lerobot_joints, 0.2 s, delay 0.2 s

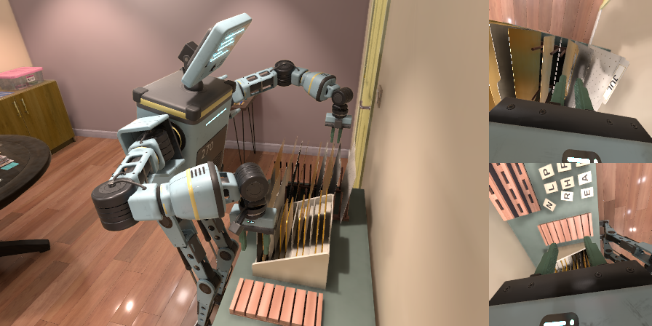R joints 115 73 -97 107 -85 93 -62, 419 -416 1075, 1 1 -100, -99 -10 -1, 50. L joints 123 49 -121 80 107 -80 -60, 525 387 1033, -5 0 -100, 99 10 -5, 18. Torso joints 495. Base. Camera 647 -995 1686, -34 80 -49, 93 36 -5
{"right_j1.pos": 115.3, "right_j2.pos": 73.2, "right_j3.pos": -96.8, "right_j4.pos": 106.7, "right_j5.pos": -84.8, "right_j6.pos": 93.2, "right_j7.pos": -62.5, "right_grip.pos": 46, "left_j1.pos": 122.6, "left_j2.pos": 49.3, "left_j3.pos": -121.3, "left_j4.pos": 79.6, "left_j5.pos": 107.1, "left_j6.pos": -79.7, "left_j7.pos": -59.7, "left_grip.pos": 16, "t1.pos": 495.3, "forward.pos": 0.0, "left.pos": 0.0, "turn_left.pos": 0.0}

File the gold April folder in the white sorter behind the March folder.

{"right_j1.pos": 115.3, "right_j2.pos": 73.2, "right_j3.pos": -96.8, "right_j4.pos": 106.7, "right_j5.pos": -84.8, "right_j6.pos": 93.2, "right_j7.pos": -62.5, "right_grip.pos": 46, "left_j1.pos": 121.0, "left_j2.pos": 49.2, "left_j3.pos": -121.2, "left_j4.pos": 79.7, "left_j5.pos": 106.3, "left_j6.pos": -78.2, "left_j7.pos": -59.3, "left_grip.pos": 16, "t1.pos": 495.3, "forward.pos": -0.1, "left.pos": 0.0, "turn_left.pos": 0.0}
